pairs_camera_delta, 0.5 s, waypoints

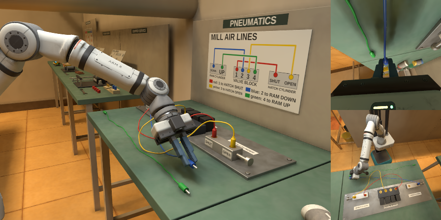R 63 132 642, 43 83 -36, 87 -27 42, 13. Camera 362, 1 -96 -27

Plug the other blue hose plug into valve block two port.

position x=-36 y=-102 z=+20 rotation rx=+19.5 ry=-5.9 rz=-15.9 grip=-13
